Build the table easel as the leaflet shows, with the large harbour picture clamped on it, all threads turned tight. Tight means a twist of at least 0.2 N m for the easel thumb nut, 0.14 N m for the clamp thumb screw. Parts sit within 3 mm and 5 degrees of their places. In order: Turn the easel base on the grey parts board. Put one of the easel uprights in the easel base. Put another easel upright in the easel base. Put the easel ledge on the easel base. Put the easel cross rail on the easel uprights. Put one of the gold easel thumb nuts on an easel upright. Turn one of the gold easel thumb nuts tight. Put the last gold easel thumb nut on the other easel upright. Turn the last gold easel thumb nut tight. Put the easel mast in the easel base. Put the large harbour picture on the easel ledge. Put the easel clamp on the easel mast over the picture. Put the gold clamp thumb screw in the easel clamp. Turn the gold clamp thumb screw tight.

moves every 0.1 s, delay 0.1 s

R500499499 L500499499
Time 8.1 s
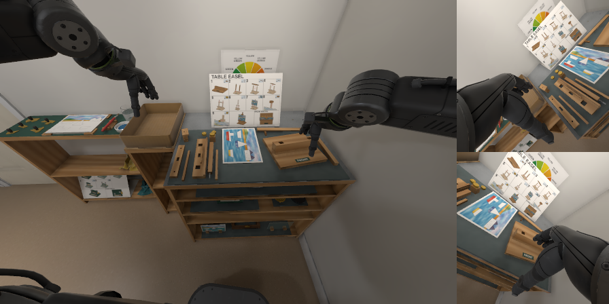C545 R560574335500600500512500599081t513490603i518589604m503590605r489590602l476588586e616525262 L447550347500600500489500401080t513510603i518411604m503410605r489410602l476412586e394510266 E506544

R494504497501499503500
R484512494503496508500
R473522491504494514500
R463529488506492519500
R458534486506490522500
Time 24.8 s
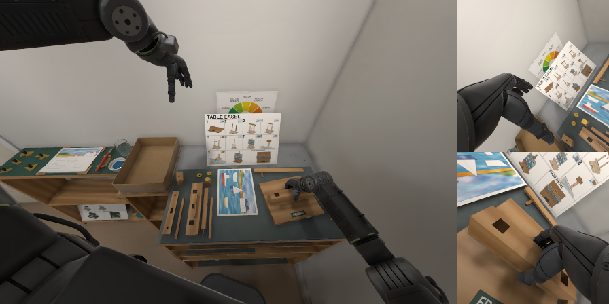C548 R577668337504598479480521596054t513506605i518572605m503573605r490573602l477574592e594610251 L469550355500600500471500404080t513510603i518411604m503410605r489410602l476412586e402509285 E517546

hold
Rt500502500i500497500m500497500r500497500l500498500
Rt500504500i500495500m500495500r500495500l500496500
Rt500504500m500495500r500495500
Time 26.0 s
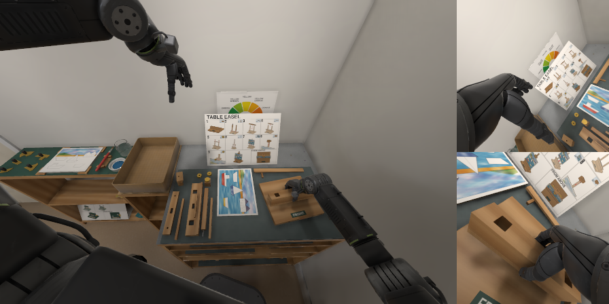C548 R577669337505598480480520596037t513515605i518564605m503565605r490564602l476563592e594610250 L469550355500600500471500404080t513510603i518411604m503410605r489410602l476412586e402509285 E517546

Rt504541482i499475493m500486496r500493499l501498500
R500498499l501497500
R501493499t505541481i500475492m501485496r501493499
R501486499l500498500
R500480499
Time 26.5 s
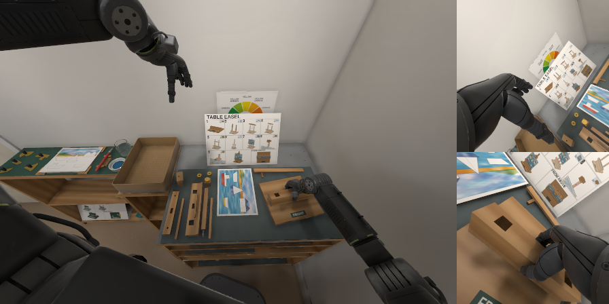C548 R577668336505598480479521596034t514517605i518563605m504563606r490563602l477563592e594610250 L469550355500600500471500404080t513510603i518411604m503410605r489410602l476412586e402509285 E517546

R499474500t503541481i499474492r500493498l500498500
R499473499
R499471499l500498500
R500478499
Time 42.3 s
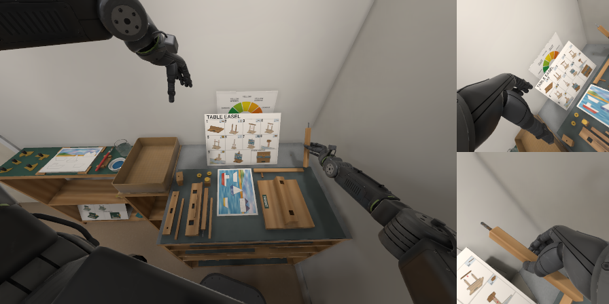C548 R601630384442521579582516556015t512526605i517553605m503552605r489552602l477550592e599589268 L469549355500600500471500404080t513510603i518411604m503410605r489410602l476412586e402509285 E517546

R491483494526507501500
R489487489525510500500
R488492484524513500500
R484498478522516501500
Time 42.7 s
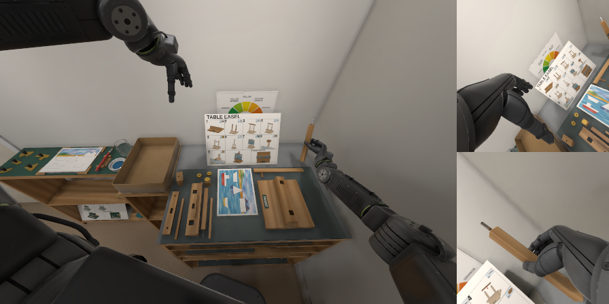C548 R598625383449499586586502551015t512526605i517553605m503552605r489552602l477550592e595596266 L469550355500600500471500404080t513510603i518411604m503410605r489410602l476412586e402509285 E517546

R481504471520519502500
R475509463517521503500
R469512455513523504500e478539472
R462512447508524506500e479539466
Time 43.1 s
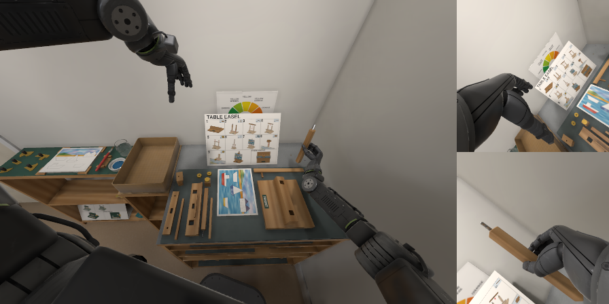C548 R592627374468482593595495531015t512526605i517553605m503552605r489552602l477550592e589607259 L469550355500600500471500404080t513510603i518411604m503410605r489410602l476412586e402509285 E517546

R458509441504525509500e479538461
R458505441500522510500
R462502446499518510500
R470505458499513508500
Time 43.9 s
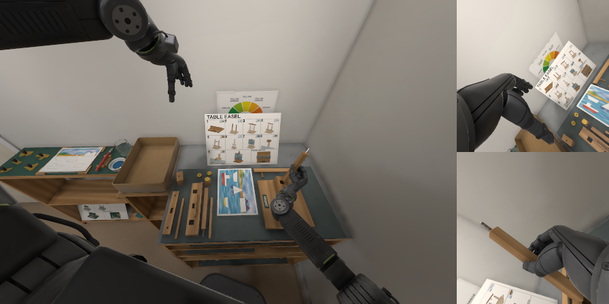C548 R575633350502479598600509500015t512526605i517553605m503552605r489552602l477550592e579622244 L469549355500600500471500404080t513510603i518411604m503410605r489410602l476412586e403509286 E517546

hold
R500500498
hold
hold
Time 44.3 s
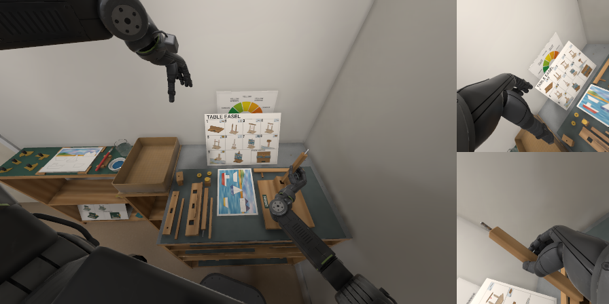C548 R575633350502478598600509500015t512526605i517553605m503552605r489552602l477550592e579622243 L469549355500600500471500404080t513510603i518411604m503410605r489410602l476412586e403509286 E517546

R500501499500499502500
R501503499499498504500
R501505498
R500506498
R499507498500499501500
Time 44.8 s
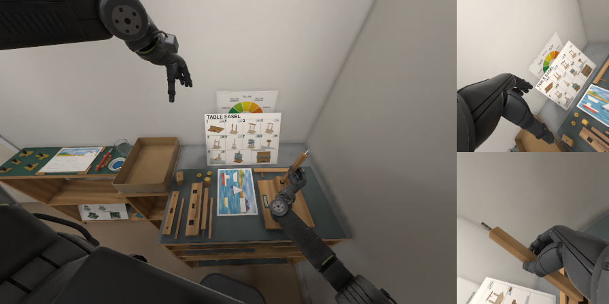C548 R575634350501479598599512502015t512526605i517553605m503552605r489552602l477550592e579622243 L469549355500600500471500404080t513510603i518411604m503410605r489410602l476412586e403509285 E517546

R499507499
R498510499
R498512499
R497515498
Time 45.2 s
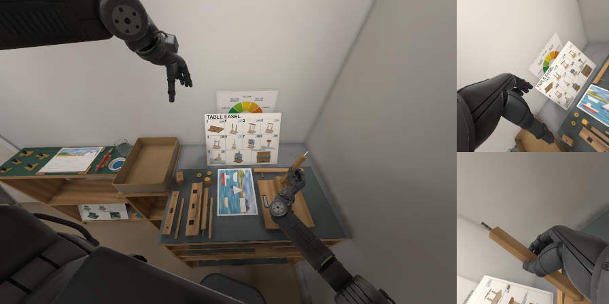C548 R574638350500479598599512502015t512526605i517553605m503552605r489552602l477550592e578623243 L469549355500600500471500404080t513510603i518411604m503410605r489410602l476412586e403509286 E517546

R496516498
R496518498
R496518498t500522492l500498499e492499508
R497514499
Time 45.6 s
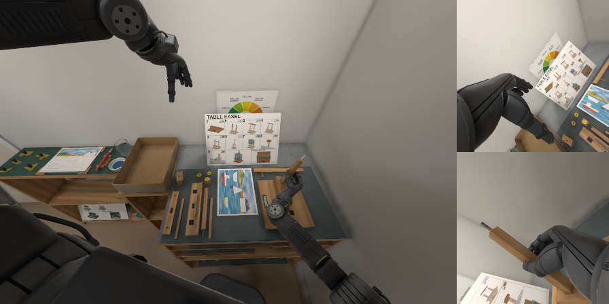C548 R573642350500479598599512503015t512526605i517553605m503552605r489552602l477550592e575623245 L469549355500600500471500404080t513510603i518411604m503410605r489410602l476412586e403509286 E517546

hold
R500503499
hold
hold
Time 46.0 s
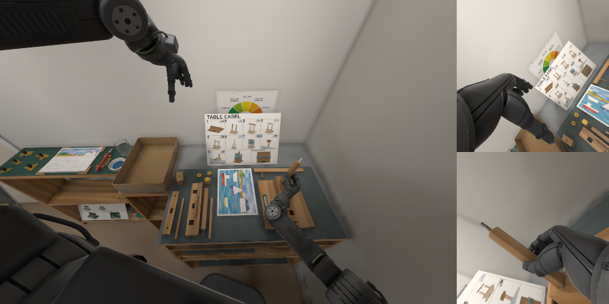C548 R572645350500479598599512502015t513525605i518553605m503552605r489552602l477550592e574623246 L469549355500600500471500404080t513510603i518411604m503410605r489410602l476412586e403509286 E517546

hold
Li499500500m500508500r500503501
Li497500500m500529494r500520500l501510505
Li496500500m501546476r501549484l504536503
Li496500500m502541464r502551462l506553484
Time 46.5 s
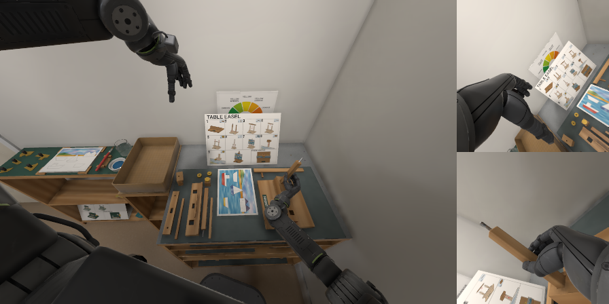C548 R572645350500479598599512502015t513525605i518553605m504552605r489552602l477550592e574623246 L469549355500600500471500404072t513510603i515411604m503441598r490435601l478426592e403509286 E517546

Lm502523468r502532458l505542462
Lm502507483l502518463
Lm500502494
Lm500500495l500500495
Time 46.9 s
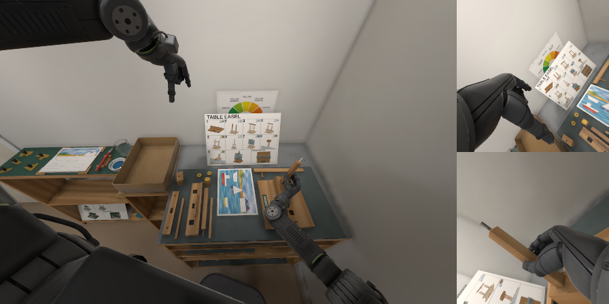C548 R572645350500479598599512502015t513525605i518553605m504552605r489552602l477550592e574623246 L469549355500600500471500404060t513511603i513412604m505463566r492467560l482468553e403509286 E517546

Rt499514496i500492498m500495498l500499500 Lt500497501i500504501r500500496l500500497
Rt500503499i500498499m500499499r500499500l500499500 Lt500491501i500510501
Rt500499500i500501500m500501500r500501500l500501500 Lt500489501i500512500
Rt500499500i500502500m500502500r500502500l500502500 Lt500488500i500509499
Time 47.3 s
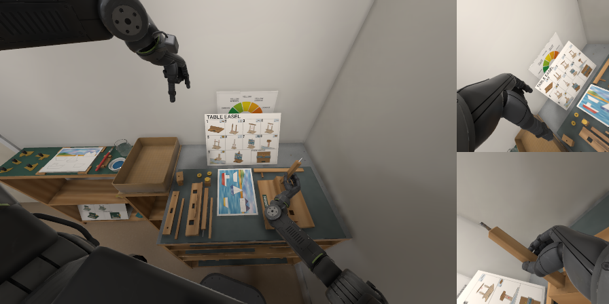C548 R572645350500479598599512502017t513524605i518554605m503553605r489552602l477550592e574623246 L469549355500600500471500404047t513503605i513423606m505463563r492467556l482468550e403509286 E517546

Rt499499500i500502500m500502500r500503500l500503500 Lt500489500i500509500
Rt500498500i500502500m500503500r500503500l500503500 Lt500488500i500512500
Rt500493500i500506500m500506500r500507500l500508500 Lt500487500i500512500
Rt500491500i500509500m500508500r500509500l500510500 Lt500489500i500511500
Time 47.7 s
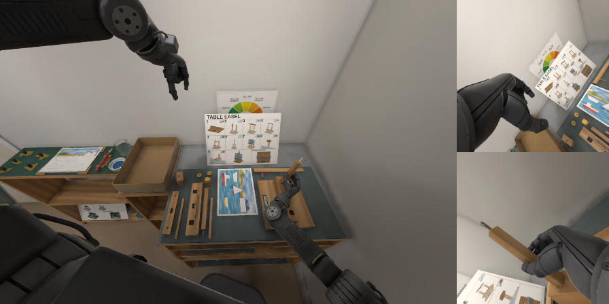C548 R572645350500479598599512502024t513521605i518557605m503557605r489556602l477555592e574623246 L469549355500600500471500404026t513488605i513436605m505463562r492467556l482468550e403509286 E517546

Rt500494500i500506500l500510500 Lt500491500i500510500
Rl500507500 Lt500491500i500505500
Lt500499500i500503500
Lt501488497i502515496m500500499r500499498l501499499
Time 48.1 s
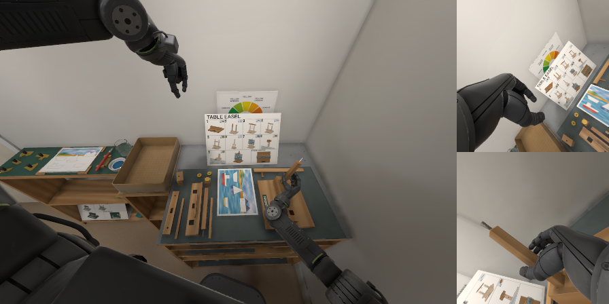C548 R572645350500479598599512502036t513515605i518564605m503563605r489564602l477565592e574623246 L469549355500600500471500404012t513478605i513444606m505463562r492467556l482468550e403509286 E517546

Lt500498500i500502500m500501500r500499500l501500500
Lt500491498i501508498r500500499
Lt499502501i499493501r500500501l500500501
Li499496501
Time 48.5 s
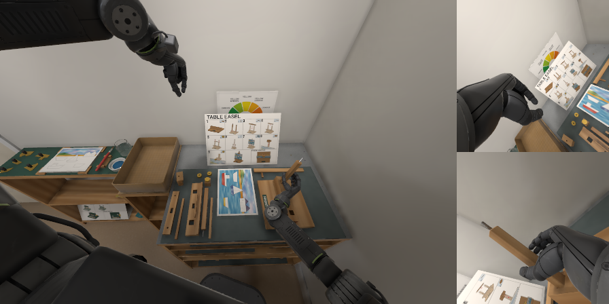C548 R572645350500479598599512502036t513515605i518564605m503563605r489564602l477566592e574623246 L469549355500600500471500404001t513472603i514452604m505464562r492466555l482467550e403509286 E517546

R501500495 Lm500499500
R501503485
R503503473
R509499465499500501500e512508464
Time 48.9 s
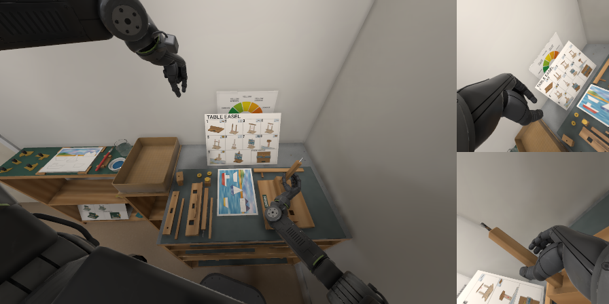C548 R573646346500479598599512502036t513515605i518564605m503563605r489564602l477566592e575623243 L469549355500600500471500404007t512475604i513447605m505463562r492466556l482467550e403509285 E517546

R518493461499501501500
R532486461498501501500
R544484463499501500500
R553490465500500498500
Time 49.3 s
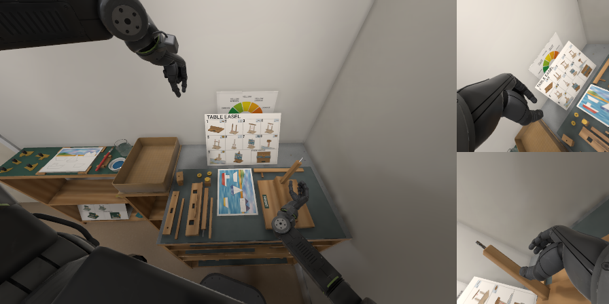C548 R580643335501482598599514501036t513515605i518564605m503563605r489564602l477566592e583624230 L469549355500600500471500404007t512475604i513447605m505463562r492466556l482467550e403509286 E517546

R558500467501500497500
R559509468502499497500e535483475
R557512471e530483481
R549513475502500500500e524486486
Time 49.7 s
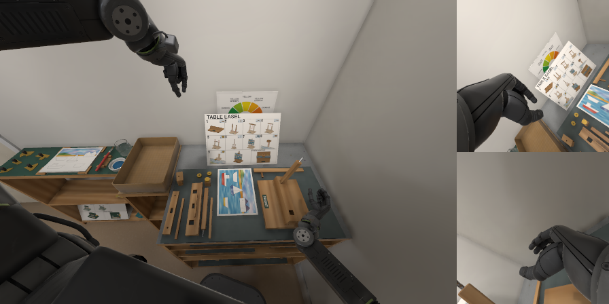C548 R597645325500481598599511502036t513515605i518564605m503563605r489564602l477566592e594619220 L469549355500600500471500404007t512475604i513447605m505463562r492466556l482467550e403509286 E517546

R539511481502500502500
R524507488
hold
R504501497
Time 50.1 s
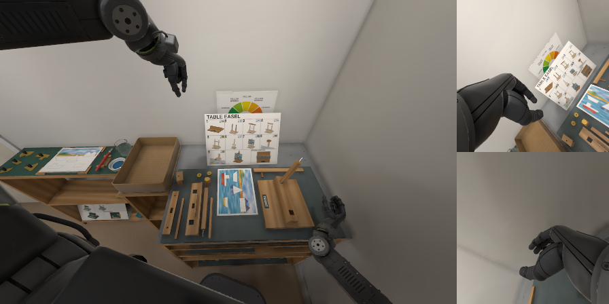C548 R607647321500479598599512503036t513515605i518564605m503563605r489564602l477566592e598617218 L469549355500600500471500404007t512475604i513447605m505463562r492466556l482467550e403509286 E517546

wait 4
L500499498
R499500500 L499499497
hold
hold
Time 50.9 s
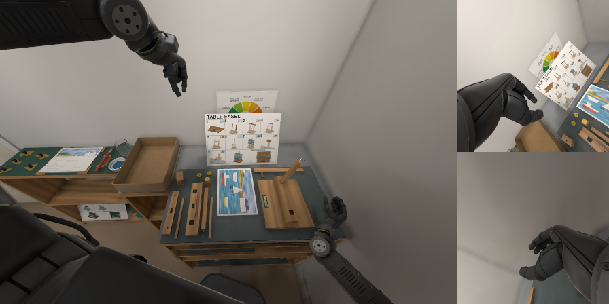C548 R607647320500479598599512503036t513515605i518564605m503563605r489564602l477566592e598617218 L469549355500600500471500404007t512475604i513447605m505463562r492466556l482467550e402509286 E517546

L500499498
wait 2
L500500499
R500499499 L496504501500501501500
L487515504501503502500
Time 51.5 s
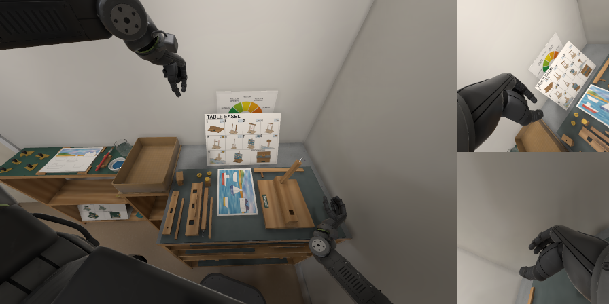C548 R607648321500479598599512503036t513515605i518564605m503563605r489564602l477566592e598617218 L469549355500600500471500404007t512475604i513447605m505463562r492466556l482467550e402509286 E517546

L475530508501506505500
L462550511501509507500
L451570511501513510500e469548502
L444590507501517512500e464563499
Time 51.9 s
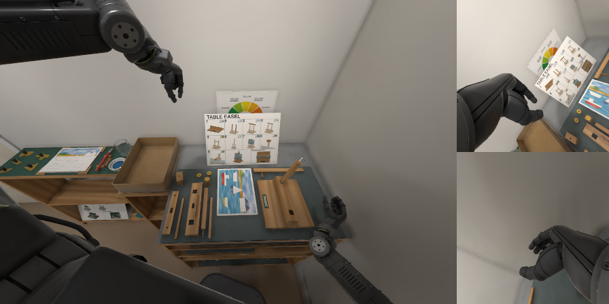C548 R607647321500479598599512503036t513515605i518564605m503563605r489564602l477566592e598617218 L461559358495600501465499406007t512475604i513447605m505463562r492466556l482467550e396517286 E517546

L443610497501522515500e462575493
L448625483501527515500e463587484
L459636466502532515500
L474640448502536514500
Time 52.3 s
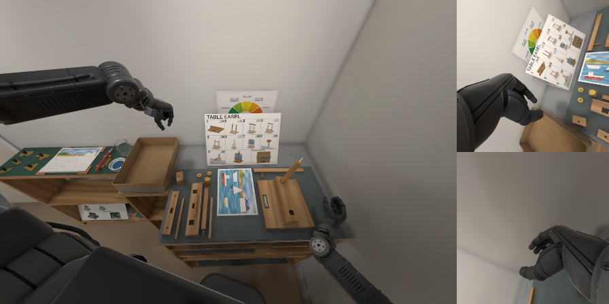C548 R608648321500479598599512503036t513515605i518564605m503563605r489564602l477566592e598617218 L443593358481598505444493417007t512475604i513447605m505463562r492466556l482467550e385543283 E517546

L494636432504539512500e484601453
L515625419506541509500e494598443
L534609412509541505500e504592436
L550588410512539502500e514584431
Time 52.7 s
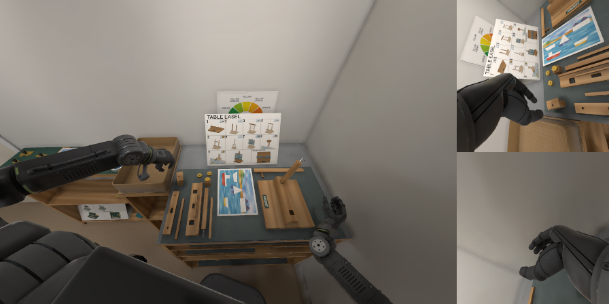C548 R608648321500479598599512503036t513515605i518564605m503563605r489564602l477566592e598617218 L441635339474595519417487446007t512475604i513447605m505463562r492466556l482467550e381574267 E517546

L561565414515536499500e522574429
L567543422517532497500e528562431
L566525433517527496500e530550437
L560511446516521496500e530538446
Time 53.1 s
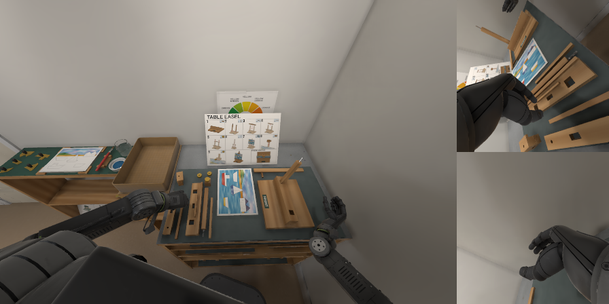C548 R608648321500479598599512503036t513515605i518564605m503563605r489564602l477566592e598617218 L458656314486590541402493480007t512475604i513447605m505463562r492466556l482467550e388596245 E517546

L550502459514515496500e526527457
L536497471511510496500e520517469
L523496483507506497500e512510481
L511498491e506504491
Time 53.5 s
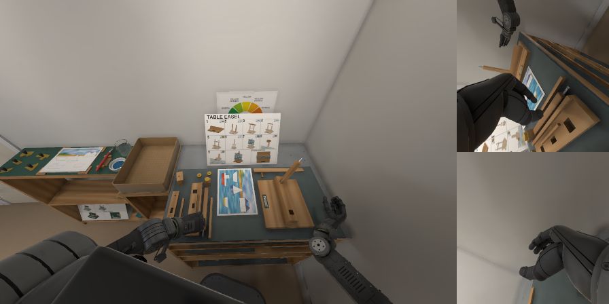C548 R607648321500479598599512503036t513515605i518564605m503563605r489564602l477566592e598617219 L474657301498583556400499497007t512475604i513447605m505463562r492466556l482467550e395603234 E517546

Le502501497
hold
hold
hold
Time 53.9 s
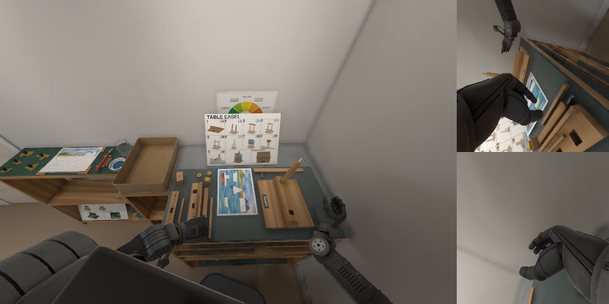C548 R607648321500479598599512503036t513515605i518564605m503563605r489564602l477566592e598617218 L476657300499582557400500498007t512475604i513447605m505463562r492466556l482467550e395603233 E517546

hold
hold
L499499501
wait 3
L500500499
hold
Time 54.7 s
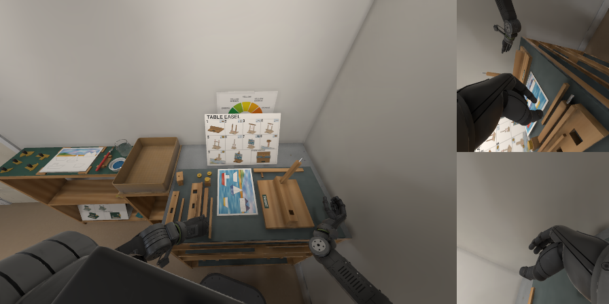C548 R607648321500479598599512503036t513515605i518564605m503563605r489564602l477566592e598617218 L476657300499582557400500498007t512475604i513447605m505463562r492466556l482467550e395603233 E517546

hold
L500508494
L500517489
L500525484500501500500
L500528481
L500527482
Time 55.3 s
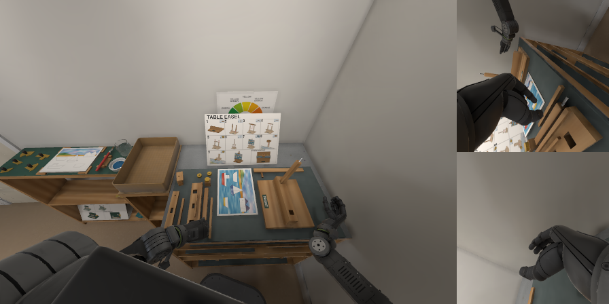C548 R607648321500479598599512503036t513515605i518564605m503563605r489564602l477566592e598617218 L476662297499582557400500498007t512475604i513447605m505463562r492466556l482467550e397604230 E517546

L500524484
L501517489
hold
hold
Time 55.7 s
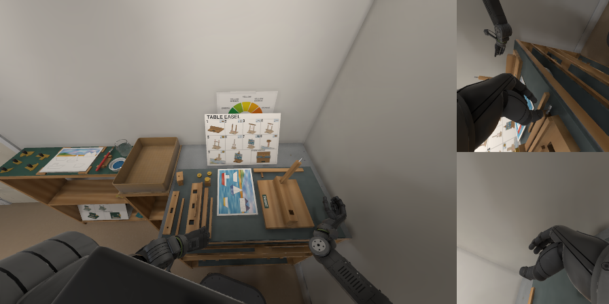C548 R607648321500479598599512503036t513515605i518564605m503563605r489564602l477566592e598617219 L476669293499582557400500499007t512475604i513447605m505463562r492466556l482467550e398605227 E517546

hold
L499500499501500500500
hold
hold
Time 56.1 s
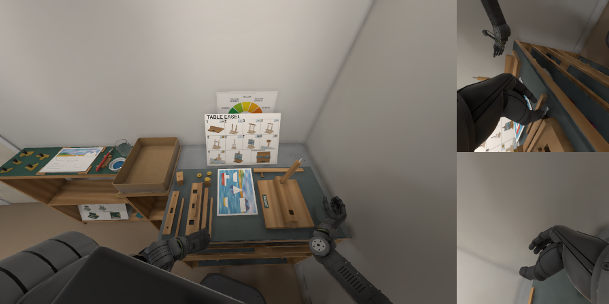C548 R607648321500479598599512503036t513515605i518564605m503563605r489564602l477566592e598617218 L476669293499582558400500499007t512475604i513447605m505463562r492466556l482467550e399605227 E517546

L500499499
L500500500
L500504501
L500509503
L500512505499500500500
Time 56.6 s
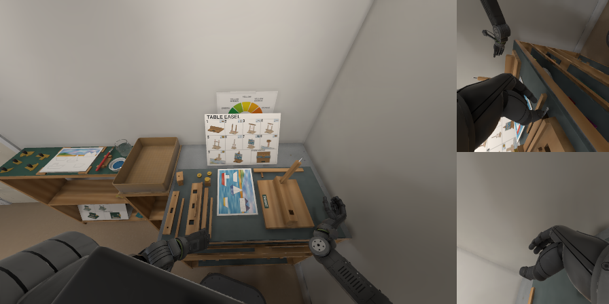C548 R607648321500479598599512503036t513515605i518564605m503563605r489564602l477566592e598617219 L476670293499582558400500499007t512475604i513447605m505463562r492466556l482467550e399605227 E517546

L500514506
L500514506
L500513506
L500509504500499500500
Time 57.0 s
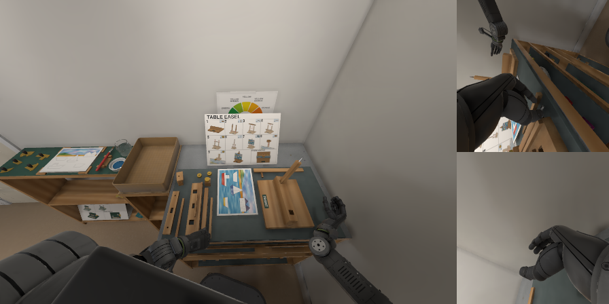C548 R607648321500479598599512503036t513515605i518564605m503563605r489564602l477566592e598617218 L476674295499582557400500499007t513475604i513447605m505463562r492466556l482467550e400607230 E517546

hold
L500502500
Lt500497500i500503500
Lt500495500i501505500
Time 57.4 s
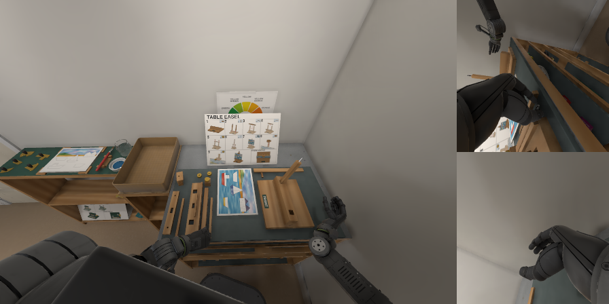C548 R607648321500479598599512503036t513515605i518564605m503563605r489564602l477566592e598617219 L476676296499582557400500498007t513475604i513447605m505463562r492466556l482467550e401608230 E517546

Li501505500
Lt500495500i501505500
Lt500496500i500505500
Lt500496500i500505500
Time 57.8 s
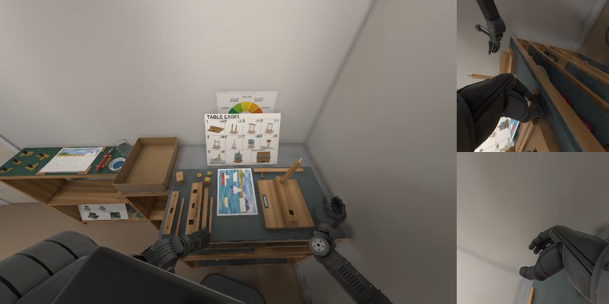C548 R607648321500479598599512503036t513515605i518564605m503563605r489564602l477566592e598617218 L476676296499582557400500498000t513470605i514453606m505463562r492466556l482467550e401608230 E517546

Lt500498499i500503499
Lt501493498i502507497m500500499r500500498l500500499
Lt501489496i502511495m500500497l500500498
Lt502487495i502510495r500500497
